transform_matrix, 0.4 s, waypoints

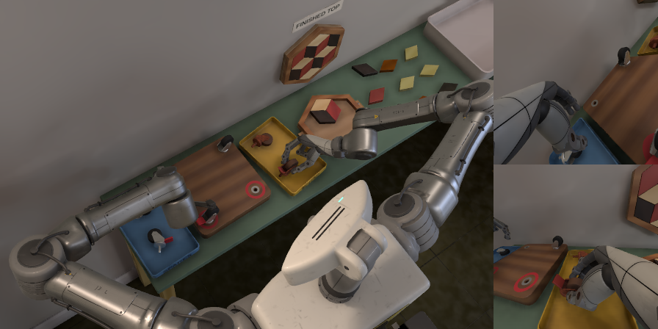R 481 -271 44, -1 68 -73, 100 5 3, 22, tips 16 32 134, 26 70 135, 7 71 135, -11 47 60. L 565 95 98, 20 5 -98, -95 25 -18, 52, tips 13 -17 134, 26 -85 136, 7 -85 136, -11 -44 71. Camera -68 336 1446, 38 -31 -87, -54 -84 6
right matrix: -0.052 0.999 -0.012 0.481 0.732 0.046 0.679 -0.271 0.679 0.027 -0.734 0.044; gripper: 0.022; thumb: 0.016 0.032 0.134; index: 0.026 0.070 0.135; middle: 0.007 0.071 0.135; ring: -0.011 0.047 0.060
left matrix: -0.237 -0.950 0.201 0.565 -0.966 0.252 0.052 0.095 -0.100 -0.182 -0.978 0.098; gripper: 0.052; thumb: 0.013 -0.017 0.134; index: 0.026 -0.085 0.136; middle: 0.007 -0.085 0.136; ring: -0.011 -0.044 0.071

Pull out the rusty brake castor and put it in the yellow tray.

right matrix: -0.051 0.999 -0.014 0.482 0.735 0.047 0.677 -0.280 0.677 0.025 -0.736 0.030; gripper: 0.006; thumb: 0.012 0.043 0.131; index: 0.026 0.064 0.133; middle: 0.007 0.065 0.134
left matrix: -0.357 -0.905 0.234 0.582 -0.863 0.415 0.289 0.147 -0.358 -0.099 -0.928 0.087; thumb: 0.013 -0.016 0.134; index: 0.025 -0.085 0.136; middle: 0.006 -0.085 0.136; ring: -0.011 -0.044 0.072
